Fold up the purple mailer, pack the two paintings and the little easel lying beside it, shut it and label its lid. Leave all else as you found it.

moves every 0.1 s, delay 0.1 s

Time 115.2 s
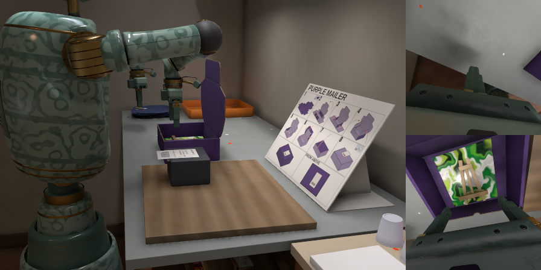C515 R477577573500600500522500402108e506501511 L431578654504600492550491414000e358510665

R500496473503506503500 L515478491494492502510
R501494457505509504500 L525466485491488503507
R501492445506512505495 L533459480489484504504
R501491440507514506500 L539459477486481506500
R502491441507514506492 L542462475484479506509
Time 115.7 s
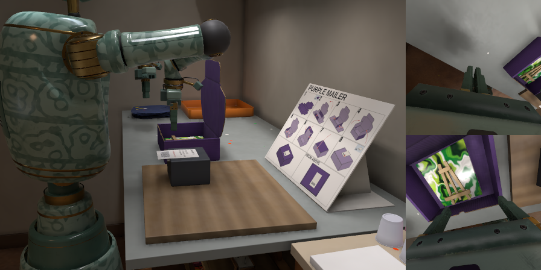C515 R478575556495600507508508401108e511502489 L442565648502598480565484426012e368504667

R505490446508516507500 L546466473483477506500
R510488453509519508495 L548469473483476506511
R517486460510523510500 L549470473483476506500e539493493
R523484466512526511494 L550470473482475505511e536496492
R525483469513527511500 L551470473482475505500e533500491
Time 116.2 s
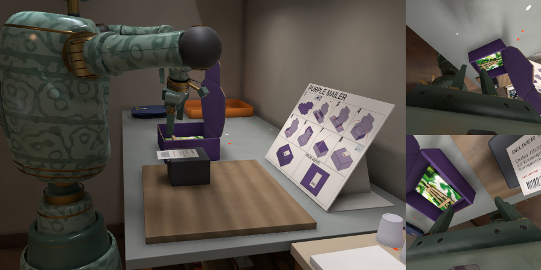C515 R483569529487595528473524407095e501507443 L467546634505588452591477466032e392498665

R526483470513527511494 L551473474482475505511e533503490
R527482471513526511500 L551481474482475505500e531507490
R527482470513526511494 L549490475483476505516e527511490
R528482472513527511500 L541498481486480504500e522512492
R529482478513527510494 L530501487490485503500
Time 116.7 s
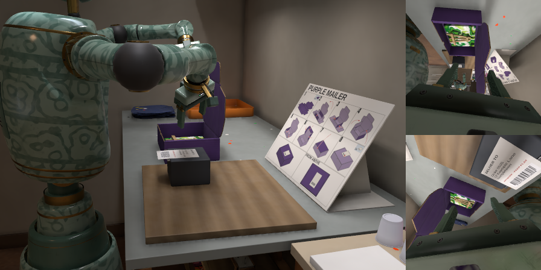C515 R497559512490582557426532441077e473514415 L495534619522570432597486517070e410500659

R532483498513525510500 L515502494495492501500
R537484518512524510494
R542486532511522509500
R545489538510519507496 L500501502
R548496533507513504500
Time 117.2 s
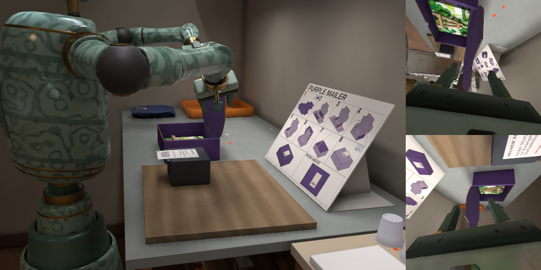C515 R517550514507566575404524489065e471514414 L503534615529564429595491531070e414503657

R548503527503507502500 L500500500
R533509532501503500500e536492530
R515512540e531491529
R501511539e524495525
R494509531e518498521
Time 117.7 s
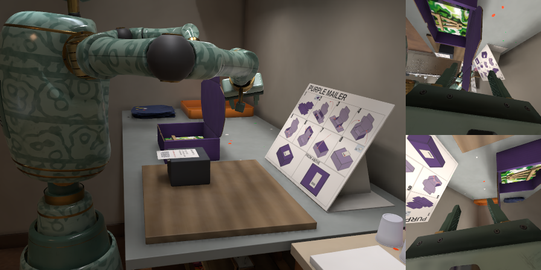C515 R536552533514561578402519503061e491510429 L503534616530564429595491531070e414503657

R494505517
R497501506
hold
hold
hold
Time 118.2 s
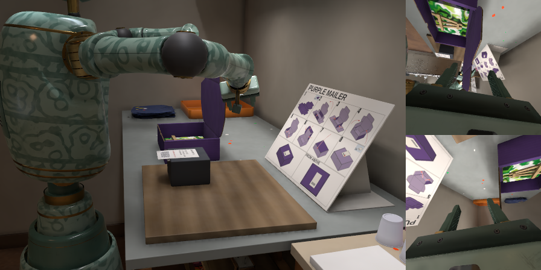C515 R535555541515561578402520503061e495510435 L503534616530564429595491531070e414503657

R499500500
hold
L499500500
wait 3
L500504494499501501500
L502510488499503503496
L504516482499505504500
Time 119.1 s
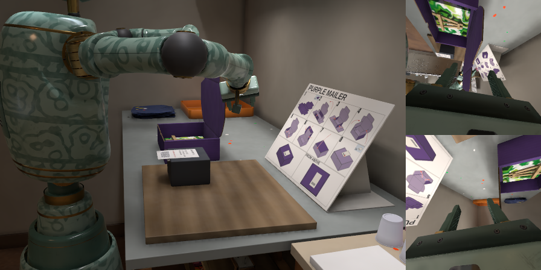C515 R535555541515561578402520503061e495510435 L503536614528564428595492530070e414503657

L505520478499506505486
L504518480499505505500
L503512485500504503460
L501506492500502501460
L499501498500500500473
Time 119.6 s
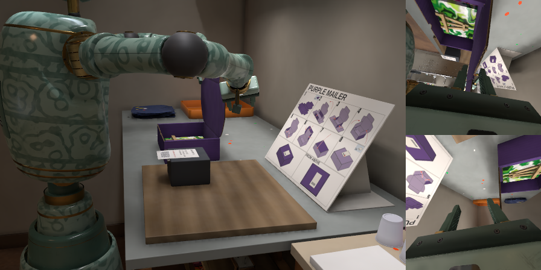C515 R535555541515561578402520503061e495510435 L506544605516564425598500521016e423507652

L499499500
hold
hold
R498500500
R491502500500499500500
R483504500500498502500
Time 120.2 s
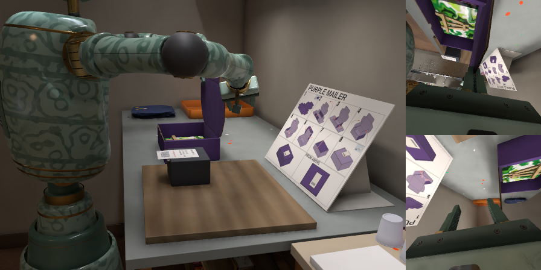C515 R535555541515561578402520503061e495510435 L506544604517564425598500522003e424507651

R472504504499494506500
R464502511498489509500
R466501521497486511500
R471500529497486511500
R479499532499491508500
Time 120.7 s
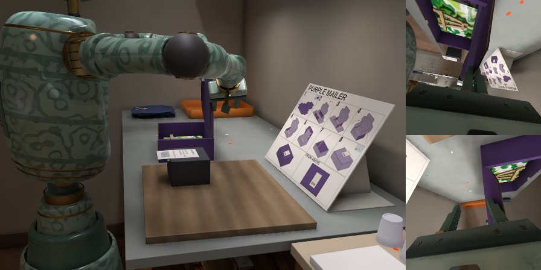C515 R521557546496564577401508488060e497510437 L505544605515565425598500520005e424507651

R487499529500496504487
R495499521
R501500512500500500460
R503500507500500500460e503496506
R504500505500501500482 L501499498500498499510
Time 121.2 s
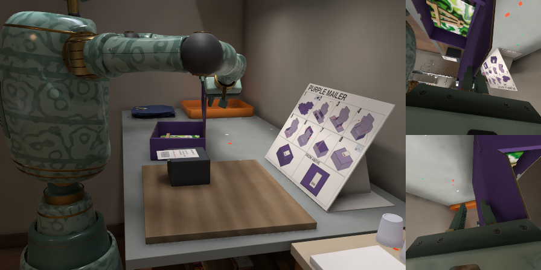C515 R515556558483565574402500478017e504510448 L505544605516565425598500521007e424507651

L500495505500497499500
R501500500 L499488513500495497534
L501481526501492494500
L506479535502490492514
L516490537502488490500
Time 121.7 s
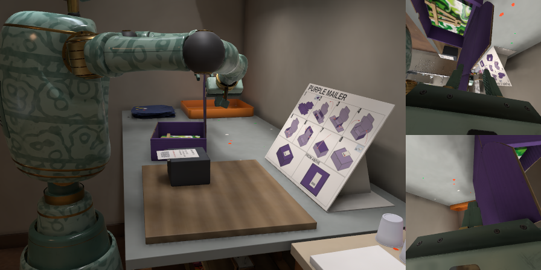C515 R516556559483565575402500478000e505509450 L506540611524564427596495527045e420505654

L525505534502487489500
L520526524502490492500
L509541512501495496500
L496543501
L486535492500501501503
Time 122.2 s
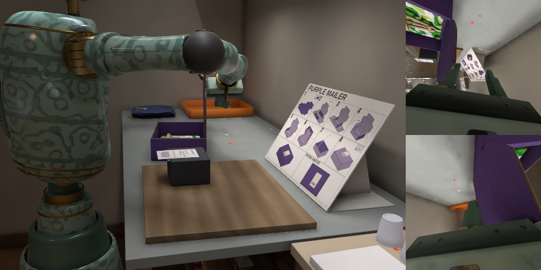C515 R516557559484565575402500479000e505509450 L514547626545561435588481543058e417511656

L476528481500507506503
L475524470499512510500e501501500
L484517462499514511500
L490511458500514511500
L496507460500509507500
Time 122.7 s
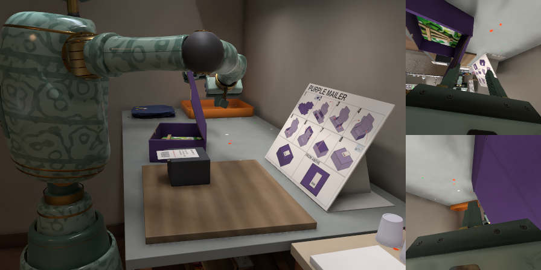C515 R516557559484565574402500479000e505509450 L504555616528563427595493530059e416513657

L501499468500504502488
L503499480
L505499491500500500460
L505499497500500500460
L504499499500500500482
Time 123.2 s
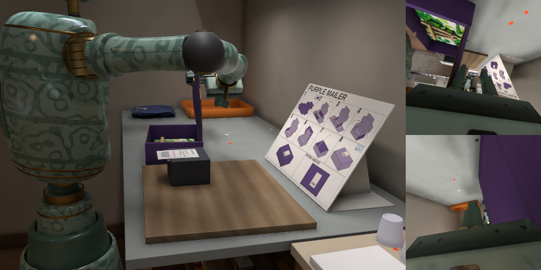C515 R516556559484565575402500479000e505509450 L504557602517564425598500522033e423514652

hold
hold
hold
R507497489500505499500 L500488505500501499500
R515495475501510499510 L500475512501502498510
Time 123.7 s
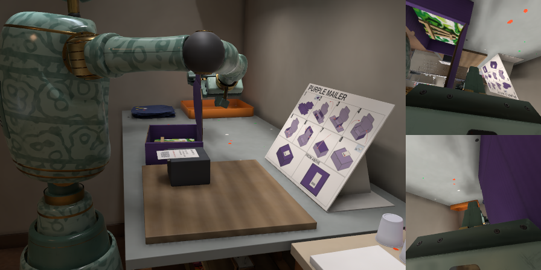C515 R516556559484565575402500480000e505509450 L505556602517564425598500522000e424514651

R516493459501512498500 L499461518501504498506
R512494447500511496525 L497454520500505498500
R504497444501511493500 L491460513500503497504
R496500449501512491527 L483472503501501498533
R491502463500513489500 L478485493500500499500
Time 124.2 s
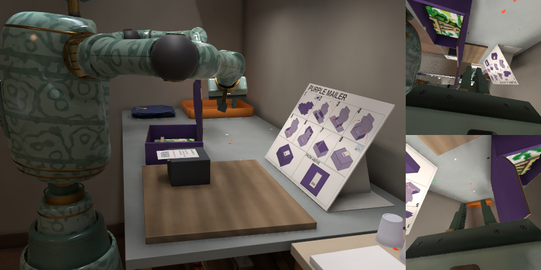C515 R522554534507563577400508502047e491511429 L503537610516564425599495516024e423504652

R490504478500512490500 L478496485500501499526e483496511
R493503491501507494500 L487509478499502501500e494500504
L497518472499504504500e509507495
L503524470500504504500e516511491
L505524472500503503495e516510490
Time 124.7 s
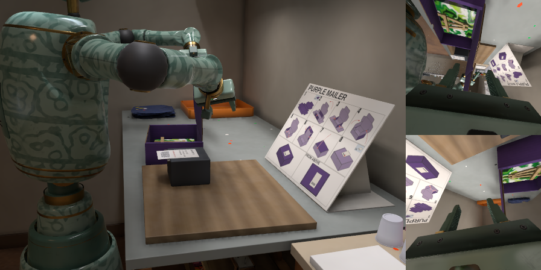C515 R519555525525561575403520516060e477514418 L496539599511564424599498512061e418504655

R499499500 L503519477500502502500
L502513484500502501460
L502506492500501500460
L503502498500500500473
hold
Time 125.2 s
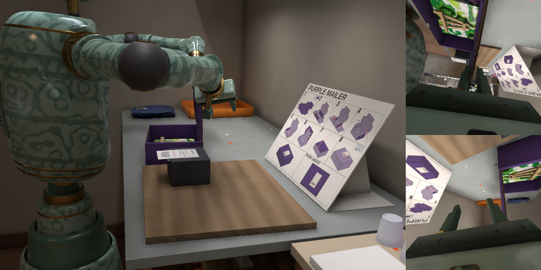C515 R519555525525561575403520516060e477514418 L498547590507565424600500509016e424508651

hold
hold
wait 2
R495501500
R489502501
R482502503500499502500
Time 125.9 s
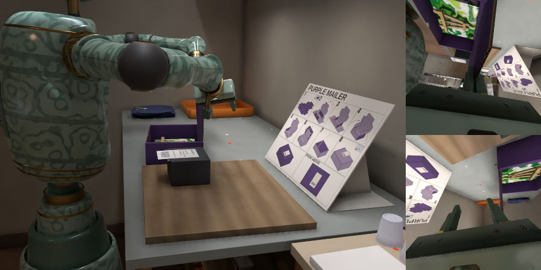C515 R519556525525561575403520515060e477514418 L499547590506565424600501509003e425508651

R477502505499497503500
R476501509499494505500
R477500513500492507500
R482499514500492506500
R488499511500494505500
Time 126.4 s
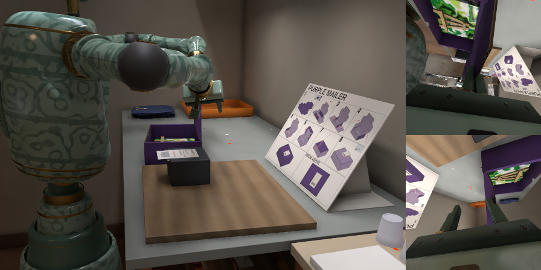C515 R508557529514563576401513508059e478514418 L498547591506565424600501508003e425508651

R493499506
R497499503
hold
hold
R500499501500500501500
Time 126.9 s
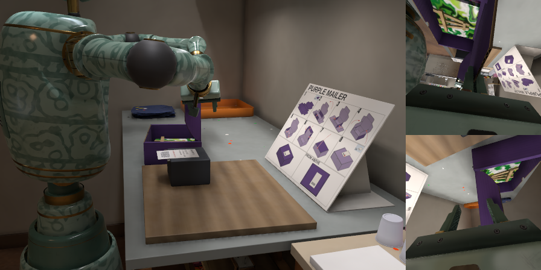C515 R504557532507564576400509502060e481513420 L499547590505565424600500508003e425508650

R499499502500499501500
R497499507500497503500
R494499514501495505500
R493498523501494505500e522492518
R494497529503494505500
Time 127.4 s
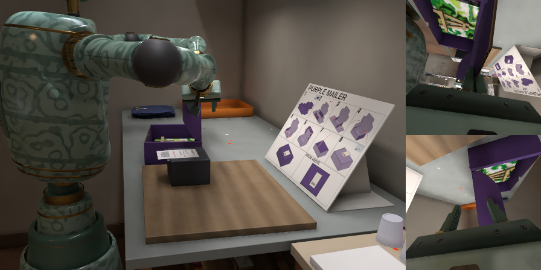C515 R503557534501564576400505497060e484512423 L499547590506565424600500508003e425508651

R495495532508497504500
R496494530512500503488
R498493524513500501500
R501494517512500500461
R503496508507501500500
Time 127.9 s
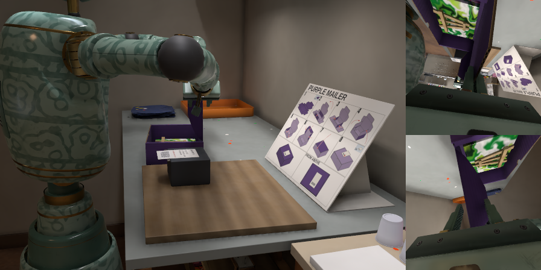C515 R501555550492553585400500491048e494512433 L499547590507565424600500509003e425508651

R504498502503501500478
R504499500
R503499500
hold
R502500500500501500500
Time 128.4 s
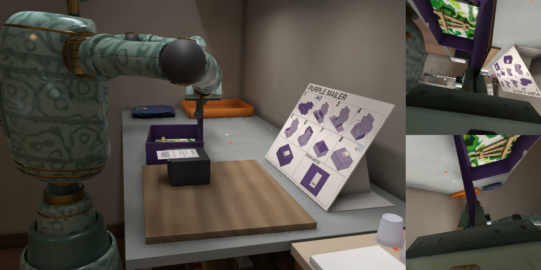C515 R502554552492547588400500491009e495513434 L499547590507565424600500509003e425508651

hold
hold
L500499500
L501497502499500499515
L501490511500499498500
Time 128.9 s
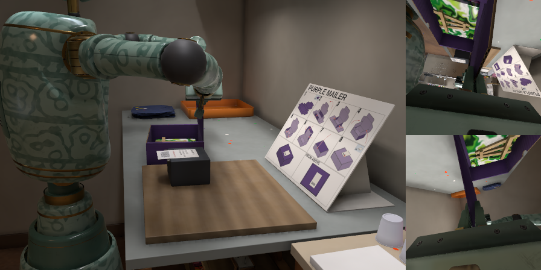C515 R502554552492547588400500491008e495513434 L499547590507565424600500509003e425508651

L501481523500497497529
L504475535500493495500
L509474542500490492514
L521487540501488490500
L530505534501487489500
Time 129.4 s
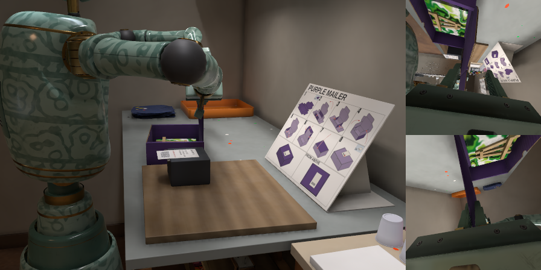C515 R503554552493547588400500492008e495513434 L503537607523563426597490521059e418504655

L523529523501491492500
L509545514501495496500
L495543505
L484532497500501501500
L476520488500505504503e489503506
